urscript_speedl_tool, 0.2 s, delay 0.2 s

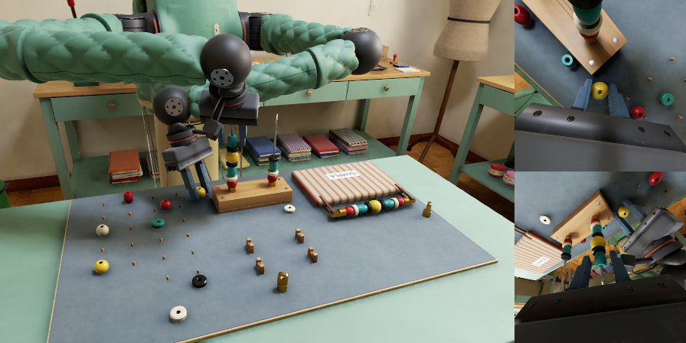R -42 323 738, 3 89 46, -100 0 6, 34. L -118 471 760, 29 94 -20, -59 0 -81, 30. Camera 500, 2 48 88, 100 -4 0

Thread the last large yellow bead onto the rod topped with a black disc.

speedl(in_tool([0.042, 0.004, -0.003, -0.01, 0.05, 0.00]), a=5) # right
rq_move(175) # right
speedl(in_tool([0.019, -0.005, -0.045, -0.05, -0.02, 0.03]), a=5) # left
rq_move(195) # left
